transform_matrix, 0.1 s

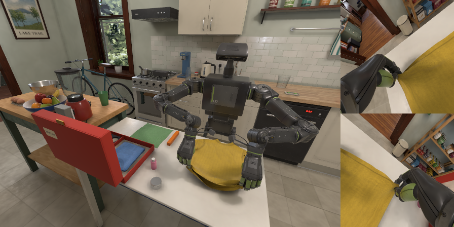R 557 -83 881, -9 1 -100, 100 0 -9, 0, tips 16 50 120, 23 59 126, 5 37 120, -13 47 121, -28 49 109. L 561 177 879, -8 0 -100, -100 1 8, 0, tips 11 -57 116, 22 -54 124, 2 -62 126, -13 -53 122, -28 -55 109. Base. Camera 1133 65 1469, -82 -36 -45, -41 91 1
right matrix: -0.002 0.996 -0.086 0.557 1.000 0.003 0.009 -0.083 0.009 -0.086 -0.996 0.881; gripper: 0.000; thumb: 0.016 0.050 0.120; index: 0.023 0.059 0.126; middle: 0.005 0.037 0.120; ring: -0.013 0.047 0.121; little: -0.028 0.049 0.109
left matrix: -0.008 -0.996 -0.083 0.561 -1.000 0.008 -0.002 0.177 0.003 0.083 -0.997 0.879; gripper: 0.000; thumb: 0.011 -0.057 0.116; index: 0.022 -0.054 0.124; middle: 0.002 -0.062 0.126; ring: -0.013 -0.053 0.122; little: -0.028 -0.055 0.109
base: 0.000 0.000 0.000

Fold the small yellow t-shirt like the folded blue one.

right matrix: -0.002 0.996 -0.085 0.557 1.000 0.002 0.009 -0.083 0.009 -0.085 -0.996 0.881; thumb: 0.021 0.078 0.100; index: 0.019 0.032 0.113; middle: 0.005 0.036 0.119
left matrix: -0.008 -0.997 -0.083 0.561 -1.000 0.008 -0.002 0.177 0.002 0.083 -0.997 0.879; thumb: 0.020 -0.079 0.101; index: 0.020 -0.034 0.114; middle: 0.005 -0.047 0.120
base: 0.013 0.000 0.000
